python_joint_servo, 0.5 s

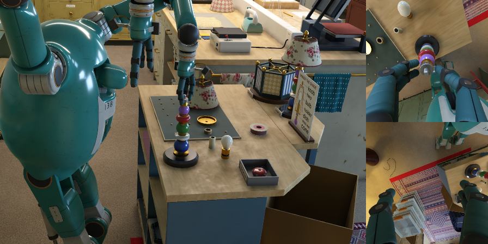R joints 11 147 14 103 -31 90 112, 308 -315 1248, 0 0 -100, 0 100 0, 126, tips 0 -75 146, 12 74 147, -12 74 147. L joints 115 57 -99 115 -71 71 -29, 384 113 1013, 0 0 -100, -23 -97 0, 31, tips 0 24 145, 12 -24 146, -12 -24 147. Torso joints 486. Base. Camera 542 -1457 1651, -9 90 -42, 99 13 6
right.servo_j([0.196, 2.561, 0.248, 1.800, -0.544, 1.573, 1.959])
right.gripper.move(0.126)
right.move_thumb(0.000, -0.075, 0.146)
right.move_index(0.012, 0.074, 0.147)
right.move_middle(-0.012, 0.074, 0.147)
left.servo_j([2.016, 1.000, -1.721, 2.013, -1.243, 1.239, -0.498])
left.gripper.move(0.031)
left.move_thumb(0.000, 0.024, 0.145)
left.move_index(0.012, -0.024, 0.146)
left.move_middle(-0.012, -0.024, 0.147)
torso.move(0.486)
base.move(0.000, 0.000, 0.000)

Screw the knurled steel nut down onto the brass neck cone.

right.servo_j([0.196, 2.561, 0.248, 1.801, -0.544, 1.572, 1.959])
left.servo_j([2.122, 0.985, -1.857, 2.014, -1.184, 1.143, 0.608])
